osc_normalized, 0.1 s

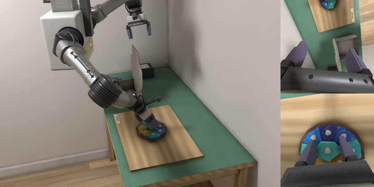R 422 -234 72, 54 20 -82, 36 -93 0, 56. L 369 10 456, 13 -24 -96, -96 20 -18, 94. Base. Camera 437 -1509 877, -5 89 -45, 100 3 -5

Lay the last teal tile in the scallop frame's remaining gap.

[0.000, 0.000, -0.013, 0.000, 0.000, 0.000, -0.03, 0.000, 0.000, 0.000, 0.000, 0.000, 0.000, -1.00, 0.000, 0.000, 0.000]
